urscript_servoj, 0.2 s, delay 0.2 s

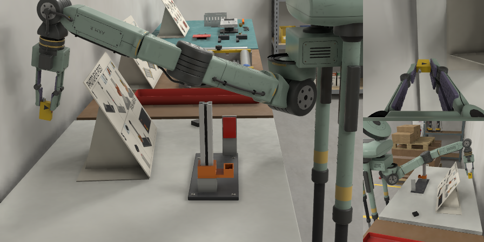R joints -38 111 79 48 79 100 82, 890 107 200, 20 -9 -98, -97 11 -21, 31. Torso joints 595. Base. Camera 523 1598 583, 1 -96 -29, -100 0 -4
servoj([-0.6584, 1.9372, 1.3728, 0.8378, 1.3730, 1.7367, 1.4314])
rq_move(189)
set_torso([0.595])
set_base([0.000, 0.000, 0.0000])

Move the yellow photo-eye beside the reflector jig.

servoj([-0.7782, 1.9973, 1.3523, 0.7756, 1.3787, 1.7365, 1.3097])
rq_move(213)
